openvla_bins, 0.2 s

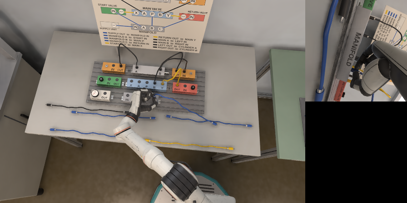R 16 -29 1244, 85 -26 46, -41 -87 27, 0, tips 23 53 154, 26 80 157, 9 64 88, -15 62 78, -32 60 71. Base. Camera 1230, 0 -32 -95

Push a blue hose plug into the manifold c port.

128 128 128 128 128 128 0 128 128 128 128 128 128 128 128 128 128 128 128 129 127 129 128 128 128
